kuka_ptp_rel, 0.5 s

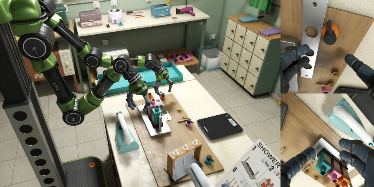R joints 7 5 135 -22 -103 -157, 456 -304 275, 0 0 -100, -75 66 -1, 40, tips 0 -29 145, 12 28 147, -12 28 146. L joints -16 32 58 -6 -48 -149, 713 17 86, 4 -26 -97, 99 13 0, 60, tips 0 39 145, 12 -38 147, -12 -38 147. Torso joints 754. Base. Camera 236 -1159 1006, 21 78 -59, 96 -28 -3

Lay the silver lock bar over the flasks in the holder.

R: GRIP(40.9)
L: PTP_REL {A1 -0.27, A2 1.99, A3 -10.84, A4 -1.30, A5 8.77, A6 1.81}
L: GRIP(59.9)
SET_base({forward 0.0, left 1.2, turn_left 0.00})
